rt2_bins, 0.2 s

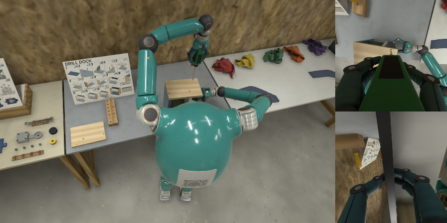R 387 -33 134, -15 99 2, -99 -15 2, 9, tips 0 -14 145, 12 11 145, -12 12 145. L 390 -32 429, 0 0 -100, 26 -97 0, 35, tips 0 26 144, 12 -26 146, -12 -25 146. Base. Camera -552 215 1235, 58 -7 -81, -3 -100 7

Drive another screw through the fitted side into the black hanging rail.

0 128 128 128 128 128 128 255 128 128 128 128 128 128 128 128 128 127 127 127 128 128 128 214 128 128 128 128 128 128 128 128 128 128 128 128
